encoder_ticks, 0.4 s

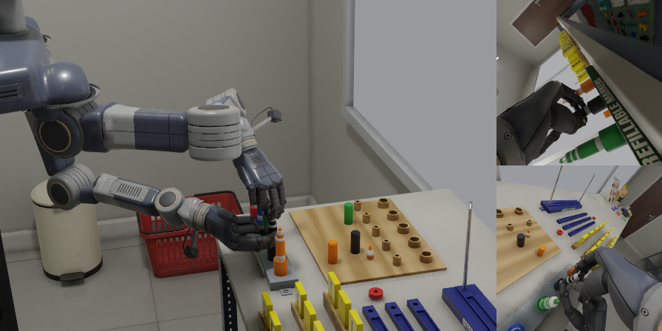R joints 44 93 -102 103 65 -107 143, 458 -286 127, 6 -2 -100, 11 -99 3, 6, tips 15 35 124, 24 59 125, 6 55 125, -10 43 56, -22 42 51. L joints -53 21 -3 68 57 -2 -144, 458 -286 72, 94 -35 -6, 35 94 0, 12, tips 15 -33 124, 24 -60 126, 7 -60 125, -10 -43 56, -22 -41 51. Torso joints 600. Base. Camera -191 -1640 905, 37 83 -41, 91 -42 -4
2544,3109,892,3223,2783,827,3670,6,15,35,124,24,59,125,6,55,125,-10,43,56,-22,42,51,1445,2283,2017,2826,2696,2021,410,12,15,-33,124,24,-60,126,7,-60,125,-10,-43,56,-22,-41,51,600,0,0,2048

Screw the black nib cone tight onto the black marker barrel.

2558,3162,861,3233,2812,909,3567,11,14,33,124,24,62,125,6,59,125,-10,43,56,-22,42,51,1441,2283,2022,2827,2694,2020,410,0,17,-52,117,22,-48,122,6,-50,121,-10,-43,56,-21,-41,51,599,0,0,2048
